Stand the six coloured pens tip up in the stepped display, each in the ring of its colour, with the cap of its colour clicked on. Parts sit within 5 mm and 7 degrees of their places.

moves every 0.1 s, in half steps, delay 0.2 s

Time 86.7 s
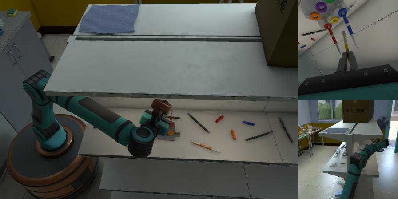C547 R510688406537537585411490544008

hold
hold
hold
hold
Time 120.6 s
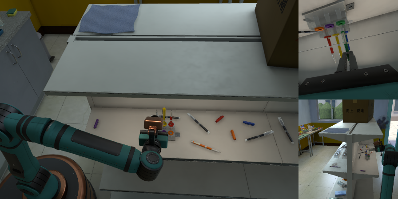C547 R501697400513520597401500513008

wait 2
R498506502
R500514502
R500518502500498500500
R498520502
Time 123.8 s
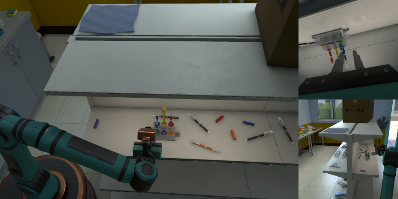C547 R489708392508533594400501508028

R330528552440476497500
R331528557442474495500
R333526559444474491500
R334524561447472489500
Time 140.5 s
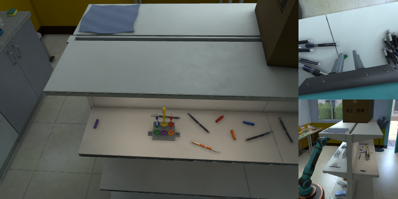C547 R651721485514599497598485485028

R473496484528596496500
R469494480529594498500
R466492478527588503500
R467490477524580505500
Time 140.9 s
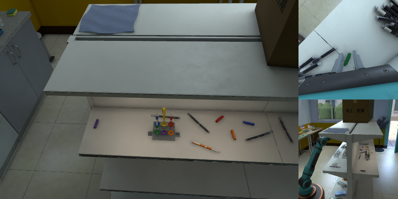C547 R648721483519598502576487436028

R472490480519562505500
R479492484512544503500
R487494491508524502500
hold
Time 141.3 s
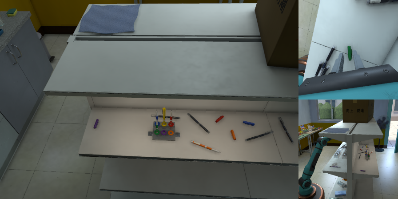C547 R643721480519598507543498410028

hold
hold
hold
R497504501498500499500
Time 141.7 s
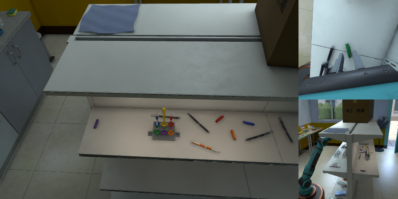C547 R643720479519598508536501407028

R499514502
R499528502
R498538499
R498536499
R498526499
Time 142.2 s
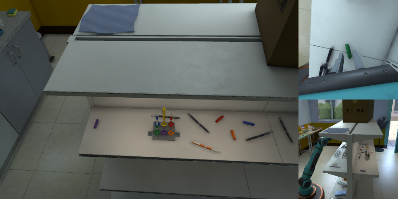C547 R643723479519598507536500407028

hold
hold
R497498501
R497498501500500500472
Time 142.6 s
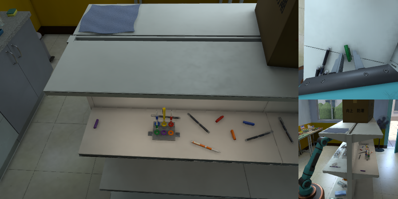C547 R643728479519598507536500407028

hold
hold
hold
hold
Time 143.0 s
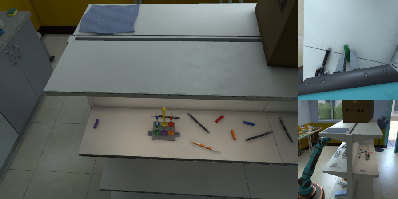C547 R643728479519598507536500407012

hold
R497484501
R495470502
R491456507501494496500
R482450514504486491500
R464452525506472479500
R446456536508458466500
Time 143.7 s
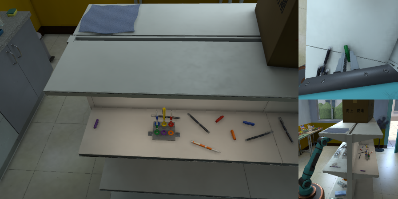C547 R642724479519598508537500407012

R422462545504444453500
R397466552499436443500
R374472552489432436500
R357478548480434434500
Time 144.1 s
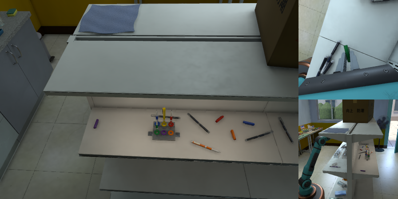C547 R634718485534593517557494418012

R342478542470438438500
R334476536464446443500
R329472528460456453500
R327470523460464459500
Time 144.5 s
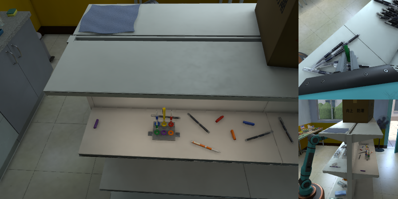C547 R612714492557579524575463445012

R326470517462470467500
R325474514466476473500
R323476511469480479500
R322478510472484483500
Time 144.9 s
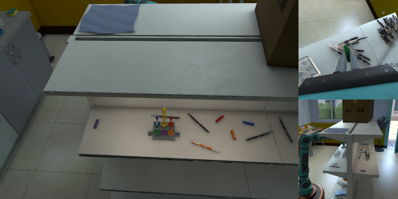C547 R585710495569569521572437470012

R322478509474486485500
R324480508476490486500
R323480506477492487500
R322482506478494488500
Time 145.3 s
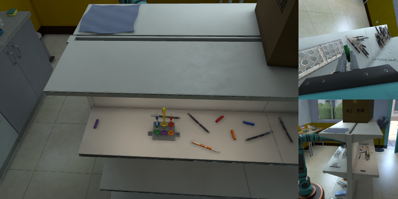C547 R557707497575564517566426487012

R321482507476496489500
R322484509475500490500
R322484509474502491500
R324484509474506492500
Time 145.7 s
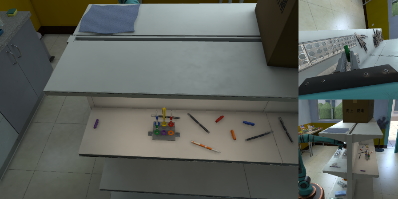C547 R529704497579560511560420499012

R323486509472508493500
R322484509471510493500
R321486512469514494500
R320486513469516494500
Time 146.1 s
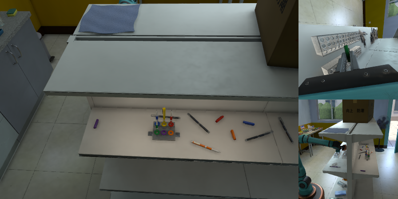C547 R501702499583556500556418509012

R322486515466520496500
R323486514465520498500
R333486515466522500500
R349488516470520501500
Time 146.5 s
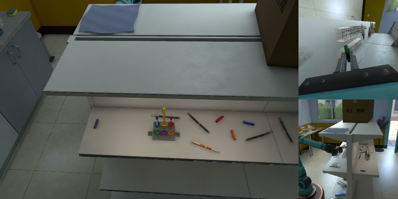C547 R473700500584551482554418519012

R382490512478516502500
R417492509484512502500
R454496505
hold
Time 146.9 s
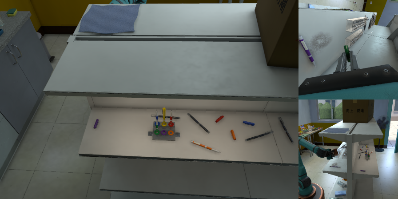C547 R451698503581547466556422526012

hold
hold
hold
hold
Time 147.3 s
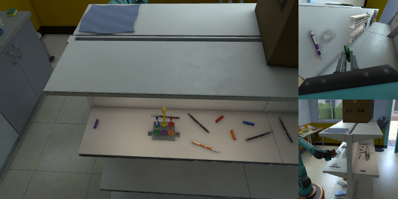C547 R447698503580547463557423527012

hold
R501498503
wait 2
R501498503 B498497501
B494490502
B487480504
B480469507
B474458510
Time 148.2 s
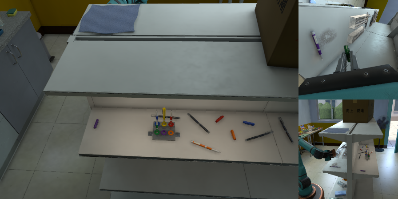C547 R444698503580547463558423527012

B470450511
B467445512
B464442513
B463441514
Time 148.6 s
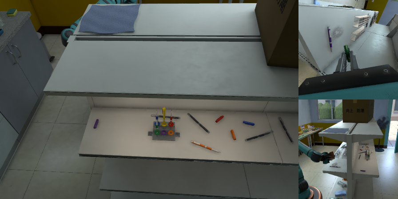C547 R425698504581547465556423529012

B464442513
B467445512
B471451510
B475459509
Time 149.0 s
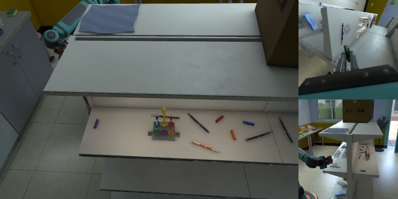C547 R402698504583547469555423531012

B481470507
B487480505
hold
B499494503
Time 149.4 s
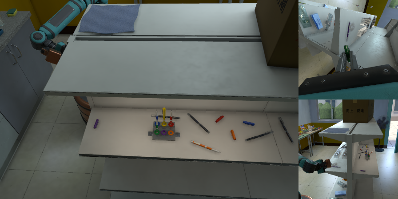C547 R388698504583546470555423532012

B502491507
B502481514
B503473519
B504464525
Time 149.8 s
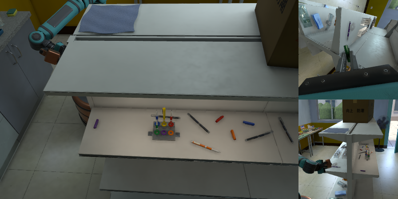C547 R388698502584547472554423533012

B505457530
B505451535
B506445539
B507440543
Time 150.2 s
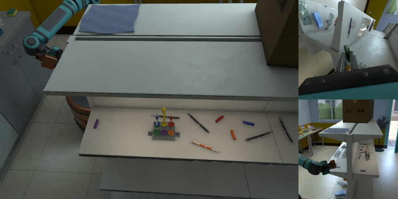C547 R385698492586547479551423537012

B509434547
B509430550
B510427552
B510425553
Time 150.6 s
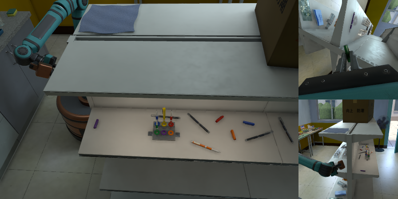C547 R383698476588547490546423544012

B510424555
B510423555
B510423555
B510424554
